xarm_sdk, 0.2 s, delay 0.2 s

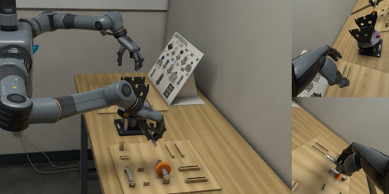R 540 -353 1002, 14 1 -99, 99 1 14, 6, tips 17 35 123, 24 58 125, 6 57 125, -13 42 57. L 557 205 1074, -1 0 -100, -78 63 1, 75, tips 17 -1 123, 28 -92 125, 6 -92 124, -13 -40 67. Base. Camera 171 -1664 1723, 23 89 -39, 97 -22 6
right.set_servo_cartesian([540.2, -352.9, 1002.1, 172.2, -0.4, 90.8])
right.set_gripper_position(56)
right.move_thumb(16.8, 34.6, 123.4)
right.move_index(24.5, 57.8, 124.5)
right.move_middle(5.6, 57.1, 125.0)
right.move_ring(-13.5, 41.8, 56.8)
left.set_servo_cartesian([557.1, 205.4, 1073.6, 179.6, -0.1, -129.0])
left.set_gripper_position(665)
left.move_thumb(16.5, -0.8, 123.3)
left.move_index(27.7, -92.4, 124.7)
left.move_middle(5.6, -92.3, 124.4)
left.move_ring(-13.1, -40.2, 66.6)
base.move(0.0, 0.0, 0.0)

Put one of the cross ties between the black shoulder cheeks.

right.set_servo_cartesian([580.0, -272.4, 1040.9, 172.0, -0.4, 90.9])
right.set_gripper_position(0)
right.move_thumb(18.6, 51.3, 117.6)
right.move_index(23.5, 49.2, 121.5)
right.move_middle(5.6, 47.7, 120.9)
right.move_ring(-13.2, 41.1, 57.2)
left.set_servo_cartesian([557.2, 205.7, 1073.5, 179.6, -0.1, -129.0])
left.set_gripper_position(671)
left.move_thumb(16.6, -0.8, 123.3)
left.move_index(27.4, -92.6, 124.7)
left.move_middle(5.6, -92.5, 124.4)
left.move_ring(-13.2, -40.2, 66.7)
